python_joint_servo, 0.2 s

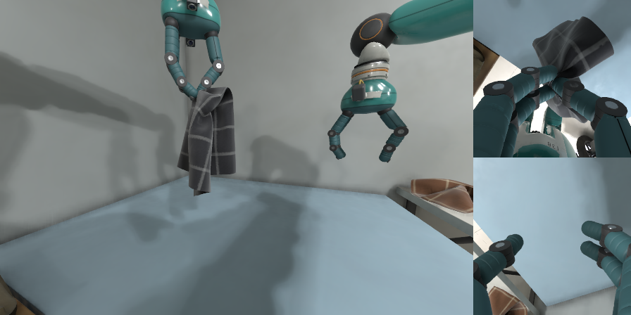R joints 108 80 -77 96 103 -91 0, 515 -312 158, -1 -1 -100, 77 64 -1, 59, tips 0 -39 146, 12 38 147, -12 38 147. L joints 131 48 -78 88 -66 97 -9, 479 37 273, 0 -1 -100, 18 -98 1, 0, tips 0 8 146, 12 -3 146, -12 -3 148. Torso joints 424. Base. Head -5 8. Camera 194 -8 197, 99 -9 -14, -9 -100 0
right.servo_j([1.884, 1.403, -1.346, 1.680, 1.791, -1.594, 0.006])
right.gripper.move(0.059)
right.move_thumb(0.000, -0.039, 0.146)
right.move_index(0.012, 0.038, 0.147)
right.move_middle(-0.012, 0.038, 0.147)
left.servo_j([2.288, 0.831, -1.360, 1.528, -1.146, 1.695, -0.162])
left.gripper.move(0.000)
left.move_thumb(0.000, 0.008, 0.146)
left.move_index(0.012, -0.003, 0.146)
left.move_middle(-0.012, -0.003, 0.148)
torso.move(0.424)
base.move(0.000, 0.000, 0.000)
head.move(-0.087, 0.141)

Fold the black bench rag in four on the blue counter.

right.servo_j([1.869, 1.410, -1.327, 1.657, 1.842, -1.575, 0.012])
right.gripper.move(0.045)
right.move_thumb(0.000, -0.029, 0.146)
right.move_index(0.012, 0.028, 0.147)
right.move_middle(-0.012, 0.028, 0.147)
left.servo_j([2.290, 0.814, -1.357, 1.499, -1.154, 1.711, -0.216])
left.move_thumb(0.000, -0.023, 0.127)
left.move_index(0.012, 0.020, 0.133)
left.move_middle(-0.012, 0.023, 0.133)
